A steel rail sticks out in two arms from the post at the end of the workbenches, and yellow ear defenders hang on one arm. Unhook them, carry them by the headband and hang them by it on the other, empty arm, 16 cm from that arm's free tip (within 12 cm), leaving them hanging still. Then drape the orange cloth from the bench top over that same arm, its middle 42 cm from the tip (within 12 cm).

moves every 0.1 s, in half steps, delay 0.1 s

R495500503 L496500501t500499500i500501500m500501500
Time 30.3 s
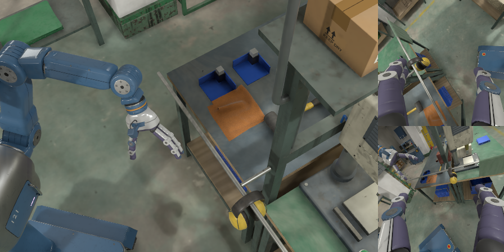C559 R437770297558543569560535428126t500425646i512574647m488574647e320736280 L459782390522584451406532513126t500575645i512426647m488426647e361730438

L504494493496498499500t500488500i500512500m500512500
L517492478490496497500i500512500m500512500
R494498498 L532488459483492493500t500489500i500511500m500511500
L547482442475486491500t500493499i500511499m500511499
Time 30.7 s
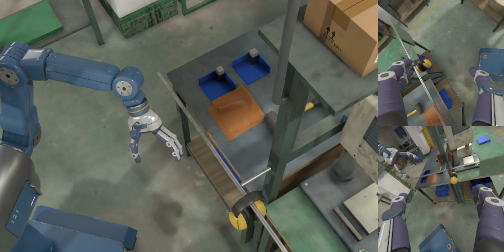C559 R437770297558543569560535428126t500425646i512574647m488574647e320736280 L463781385525580446407535508108t500563646i512438647m488438647e364731436

L557480435470484490500t500494500i500511500m500511500
L562480434468482489500t500494500i500511500m500511500
L563478436468480489500t500494500i500512500m500512500
L562478440469480492500t500493500i500512500m500512500
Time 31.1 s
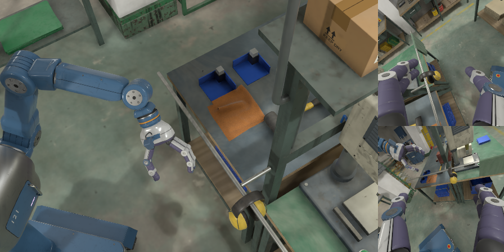C559 R437770297558543569560535428126t500425646i512574647m488574647e320736280 L479776370539564434410541486084t500555646i512454647m488454647e370732429

L561480444469478492500t500492500i500505500m500505500
L562482449469478493500t500491500i500505500m500505500
L559484452469476493500t500491500
L558488454471476494500t500496500i500501500m500501500
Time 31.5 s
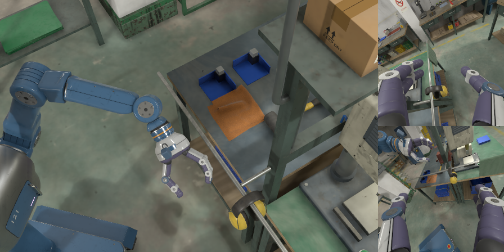C559 R437770297558543569560535428126t500425646i512574647m488574647e320736280 L491773360551550430415539466069t500546646i512459647m488459647e377736421

L555492459472474496500t500496500i500506500m500506500
L554498463471474498500t500496500i500501500m500501500
L550502468471474498500t500491499i500507499m500507499
L550508470473474501500t500482497i500513498m500513498
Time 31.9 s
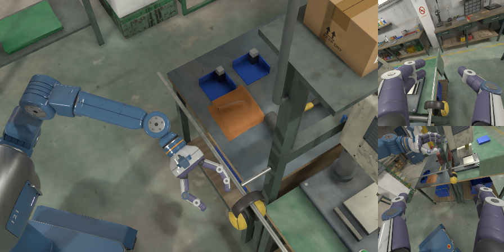C559 R437770297558543569560535428126t500425646i512574647m488574647e320736280 L504772352564536432423532445060t500540646i512463647m488463647e383740414

L544512475475472501500t500501500i500498500m500498500
L542518476474472503500t500505501
L535524478476474506500t500509501i500492501m500492501
L528530483477476508500
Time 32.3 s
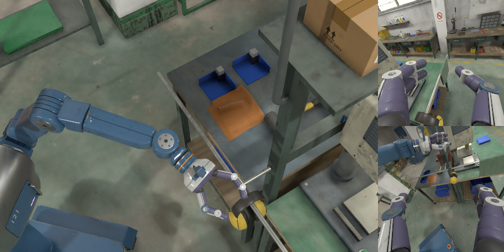C559 R437770297558543569560535428126t500425646i512574647m488574647e320736280 L515775347575527440435518426060t500539646i512462647m488462647e388746406

L517530490481478507500
L507526496488484505500
L496518499493490502500
hold
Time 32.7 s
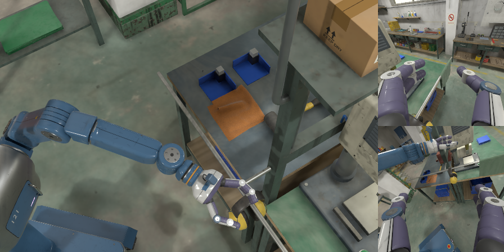C559 R437770297558543569560535428126t500425646i512574647m488574647e320736280 L520779345581525447443508418062t500540645i512461647m488461647e391750402

hold
hold
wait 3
L482504505
hold
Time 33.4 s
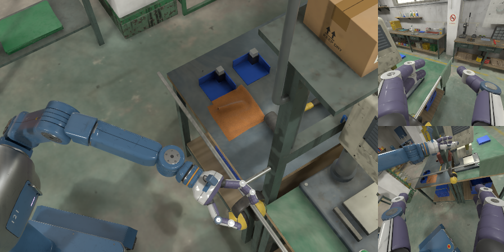C559 R437770297558543569560535428126t500425646i512574647m488574647e320736280 L520779345581525447444507418062t500540645i512461647m488461647e391750402

hold
hold
hold
L488508505
L493510509498494499500
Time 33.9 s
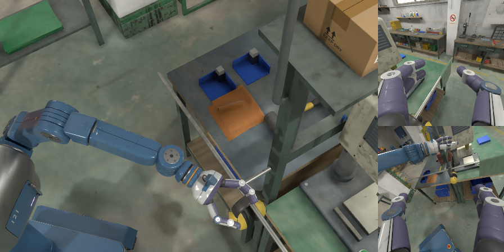C559 R437770297558543569560535428126t500425646i512574647m488574647e320736280 L519779345581525447444507418062t500540645i512461647m488461647e391750402

L505516518494482500500
L515528529491468502500
L520544541490456506500
L519562551489446509500
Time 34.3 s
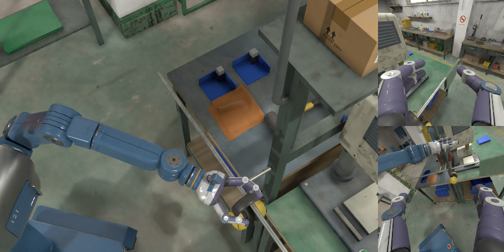C559 R437770297558543569560535428126t500425646i512574647m488574647e320736280 L526783350590525463462502408062t500540645i512461647m488461647e393753399

L511582559490438514500
L496608561492436523500
L471624554493440531500
L450638544495442542500
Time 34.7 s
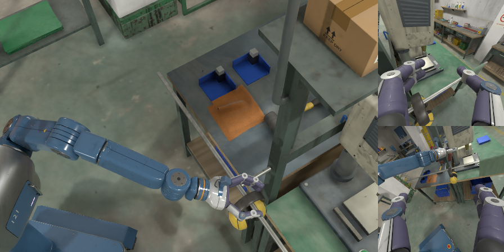C559 R437770297558543569560535428126t500425646i512574647m488574647e320736280 L529802361592538501504493400062t500540645i512461647m488461647e396761393

L431636531497450547500
L420630519499460549500
L420614513500470544500
L431590510503480536500
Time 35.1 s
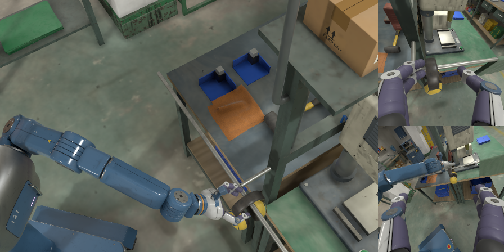C559 R437770297558543569560535428126t500425646i512574647m488574647e320736280 L517826365573563524534496406062t500540645i512461647m488461647e398768387

L450556509502490523500
L468530510503496513500
hold
hold
